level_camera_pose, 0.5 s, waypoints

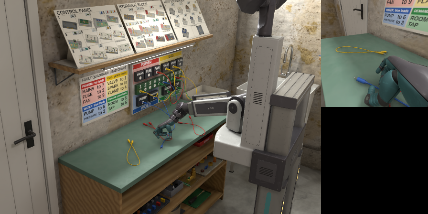R 34 990 1951, -4 86 -50, -99 3 13, 20, tips 17 21 105, 17 75 105, 6 36 87, -9 31 78, -19 32 71. Base. Camera 1027, 1 37 93, 100 -2 0
R508748738496586450401503513020t500500500i500500500m500500500r500500500l500500500 B500500500

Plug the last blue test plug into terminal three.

R507756728495586450401503514011t501506499i501491500l501500500
